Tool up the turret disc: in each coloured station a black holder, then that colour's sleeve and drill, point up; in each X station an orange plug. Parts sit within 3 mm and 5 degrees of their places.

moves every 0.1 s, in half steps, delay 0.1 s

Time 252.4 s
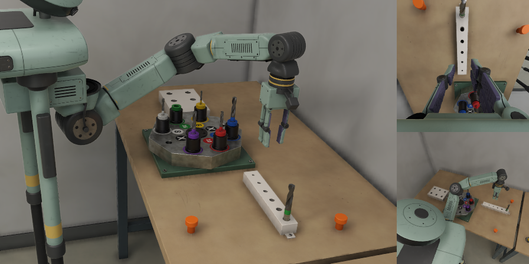C526 R558647538498600499404498470034e499612596

R533526401
R528524410
R521520428
R514516453
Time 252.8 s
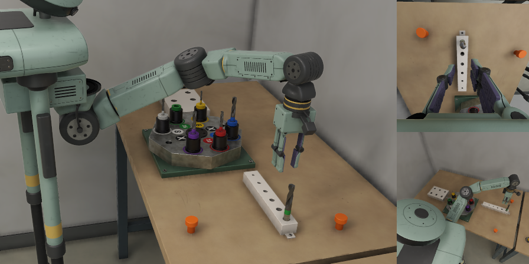C526 R564652518498600500404498470034e504616578

R510512477
hold
R501500498
hold
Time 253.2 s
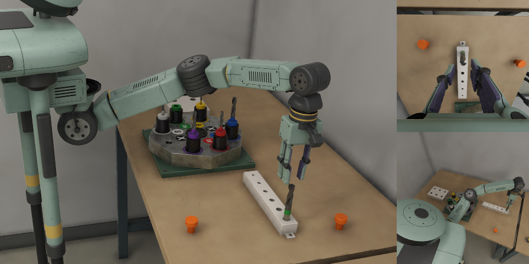C526 R566654513498600500404498470034e505617574

hold
R500532500
R500562500
R502578501
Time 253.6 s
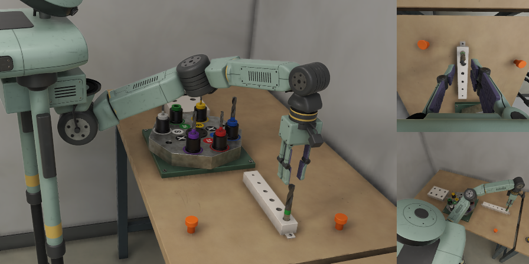C526 R566656513499600500404499471034e505618575

R500572500
R500566500
R500558500500500500466
R500538500
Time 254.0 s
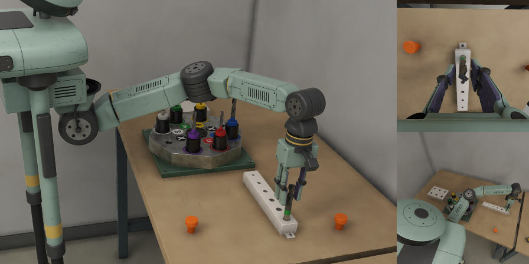C526 R566671513499600500404499471034e507624580

R500518500
R500504500
hold
hold
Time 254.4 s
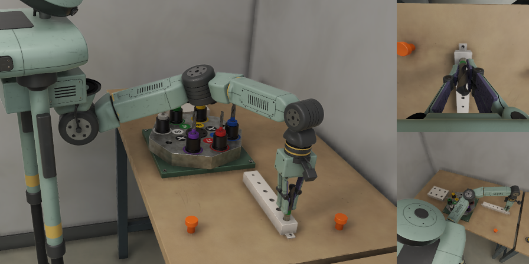C526 R566677513499600500404499471016e508626581

hold
hold
hold
R500464500
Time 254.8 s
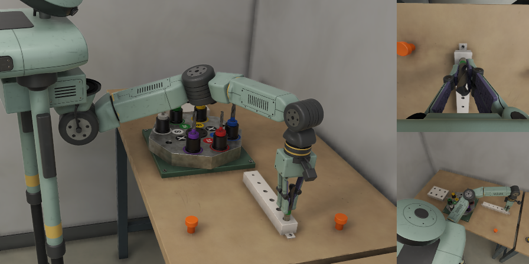C526 R566677513499600500404499470015e508626581

R499430502
R496412505
R492420514
R476434540
